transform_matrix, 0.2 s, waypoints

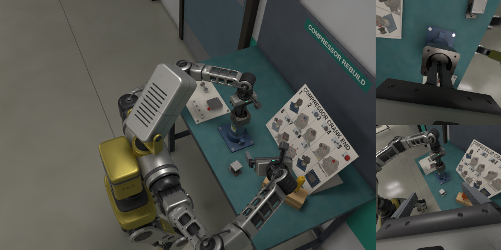R 393 -228 1252, 28 76 -59, 94 -34 0, 110. L 539 132 991, 0 -1 -100, -100 0 0, 9. Base. Camera -154 -715 2343, 26 52 -81, 91 -41 3
right matrix: 0.200 0.939 0.279 0.393 0.552 -0.343 0.760 -0.228 0.809 0.002 -0.588 1.252; gripper: 0.110
left matrix: -0.002 -1.000 -0.001 0.539 -1.000 0.002 -0.007 0.132 0.007 0.001 -1.000 0.991; gripper: 0.009
base: 0.000 0.000 0.000

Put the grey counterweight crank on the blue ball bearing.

right matrix: 0.200 0.939 0.279 0.394 0.552 -0.343 0.760 -0.228 0.809 0.002 -0.588 1.252
left matrix: -0.001 -1.000 0.000 0.539 -1.000 0.001 -0.007 0.132 0.007 0.000 -1.000 0.982; gripper: 0.000
